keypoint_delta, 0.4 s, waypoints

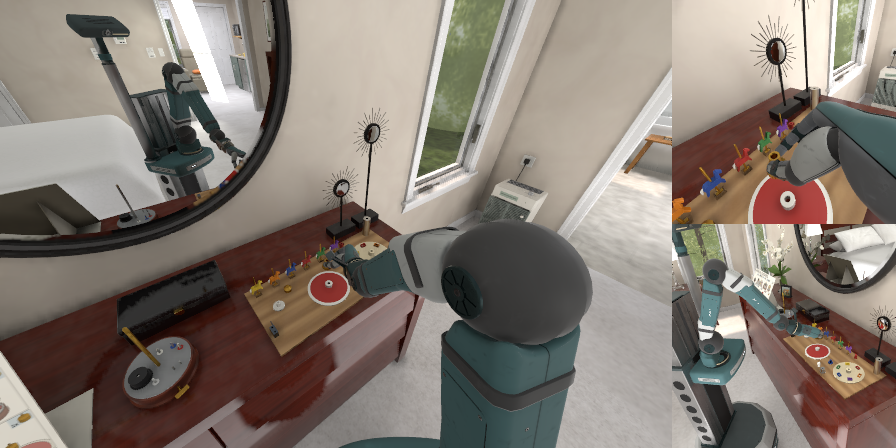R -20 553 539, -67 66 35, 47 0 88, 4, tips 15 33 124, 16 58 125, 7 45 63. Base. Camera 675, 0 60 80, 100 0 0

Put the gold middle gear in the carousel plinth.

R383459439491501454477501450t501510497i501490497m500500500 B500500500
